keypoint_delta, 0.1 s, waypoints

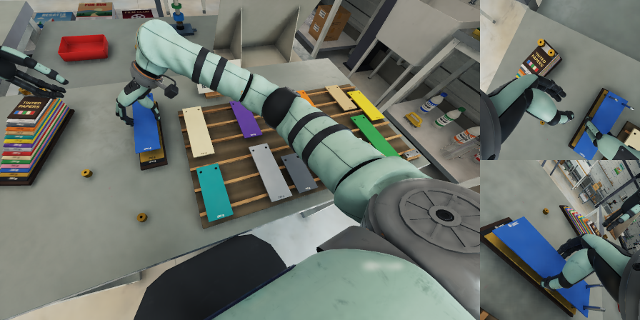R -232 376 332, 0 100 1, -94 1 -34, 53, tips 15 3 105, 18 69 105, 3 69 106. L -367 277 324, 71 69 14, 70 -72 -3, 30, tips 13 -18 104, 20 -60 106, 5 -61 105. Base. Head -26 49. Camera 425, 8 86 50, 100 -9 0

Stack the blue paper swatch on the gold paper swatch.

R500520500488499495513499504t501514500i500491499m500495500 L501500501502497499496504499t500501500i500500500m500500500 B501500500 E500499
